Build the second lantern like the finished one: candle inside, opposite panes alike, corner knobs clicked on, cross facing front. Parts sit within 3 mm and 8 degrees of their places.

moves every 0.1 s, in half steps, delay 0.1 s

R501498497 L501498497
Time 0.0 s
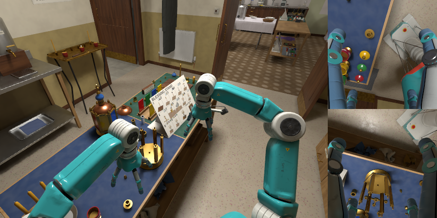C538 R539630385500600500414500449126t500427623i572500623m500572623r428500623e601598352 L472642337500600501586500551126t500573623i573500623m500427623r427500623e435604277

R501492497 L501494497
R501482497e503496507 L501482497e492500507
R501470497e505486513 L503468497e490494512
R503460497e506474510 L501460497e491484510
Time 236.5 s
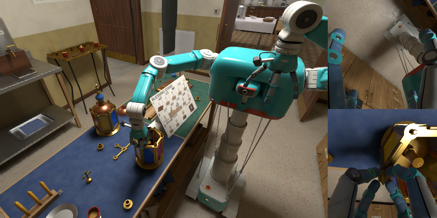C538 R473663390500600500594500534018t500485623i516500623m500516623r485500623e494590457 L589572370499600500414500551126t500573623i573500623m500427623r427500623e652553361

R501476504r495500501
R501462504
R504456509500502500500
R510462537500510500500r499500500
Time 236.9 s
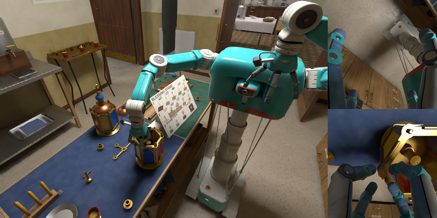C538 R473657390500600500594500533030t500478623i522500623m500521623r479500623e493586458 L589572370499600500414500551126t500573623i573500623m500427623r427500623e652553361

R515474567500520500500
R516488580499522498500
R515496573499520498500
R515498554500516500500
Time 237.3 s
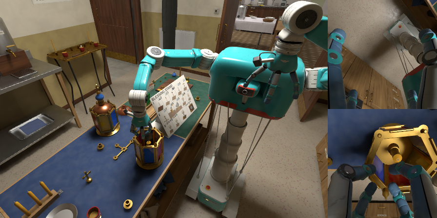C538 R475653403500600500598500520030t500478623i522500623m500521623r478500623e488580474 L589572370499600500414500551126t500573623i573500623m500427623r427500623e652553361

R509498535500510500500
R505498518
R503498507502502499500
hold
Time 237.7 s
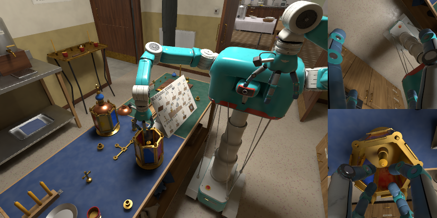C538 R477654410500600500599500514030t500478623i522500623m500522623r478500623e487579479 L589572370499600500414500551126t500573623i573500623m500427623r427500623e652553361

hold
hold
B496500500
R501498502 B489500500
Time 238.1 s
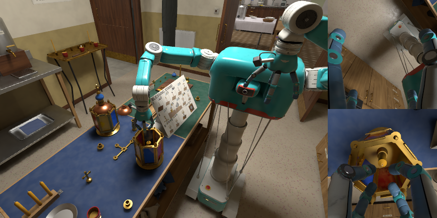C538 R477654410500600500599500514030t500478623i522500623m500522623r478500623e488579479 L589572370499600500414500551126t500573623i573500623m500427623r427500623e653553362

B481500500
L505494509 B473500499
B465500499
B458500499
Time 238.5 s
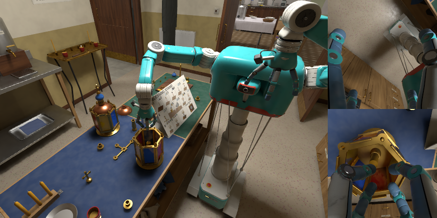C538 R481654417500600500599500514030t500478623i522500623m500522623r478500623e491579486 L593572376499600500414500551126t500573623i573500623m500427623r427500623e656553368

B451500498
B446500498
B441500498
B436500498
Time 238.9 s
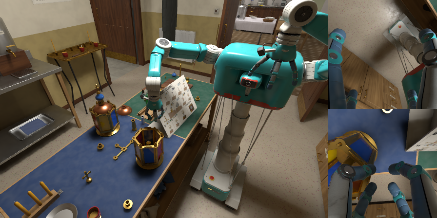C538 R493654437500600500599500514030t500478623i522500623m500522623r478500623e505579509 L605572397499600500414500551126t500573623i573500623m500427623r427500623e670553391

B432500498
B431500498
B429500498
B429500498
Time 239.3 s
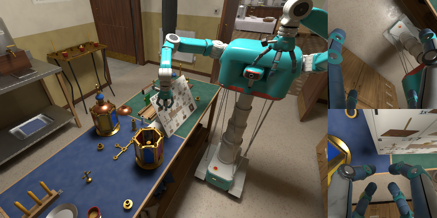C538 R506654460500600500599500513030t500478623i522500623m500522623r478500623e517579529 L618572419499600500414500552126t500573623i573500623m500427623r427500623e681553410

B430500498
B431500498
B434500498
B438500498
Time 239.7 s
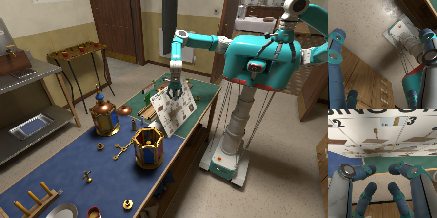C538 R524654490500600500599500513030t500478623i522500623m500522623r478500623e536579561 L635572449499600500415500552126t500573623i573500623m500427623r427500623e701553442

B442500498
B448501497
B454501497
B460500500
